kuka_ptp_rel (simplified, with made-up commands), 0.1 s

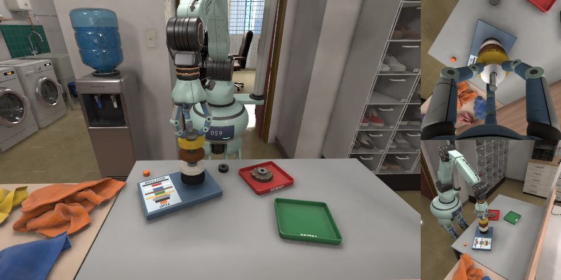R joints 13 18 97 3 56 -32, 472 -111 213, 0 0 -100, 95 30 1, 40, tips 0 -22 146, 26 15 146, -28 15 146. Torso joints 262. Base. Camera 1043 -61 480, -89 1 -46, 1 100 0

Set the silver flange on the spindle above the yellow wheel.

PTP_REL {A1 0.00, A2 -0.11, A3 0.03, A4 0.00, A5 0.08, A6 0.00}
GRIP(26.1)
SET_thumb({thumb_x 0.0, thumb_y -7.0, thumb_z 3.0})
SET_index({index_x 10.0, index_y 5.0, index_z 5.0})
SET_middle({middle_x -11.0, middle_y 5.0, middle_z 5.0})
